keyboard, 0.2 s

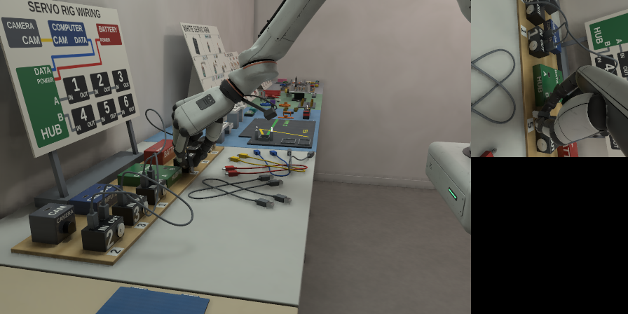R -115 296 1004, -26 87 41, -84 0 -54, 0, tips 31 55 176, 31 82 177, 8 53 98, -14 52 85, -30 52 79. Base. Camera 344, 0 28 96, 100 -1 0

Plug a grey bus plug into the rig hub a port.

> w1 k1 thumb -1 0 0
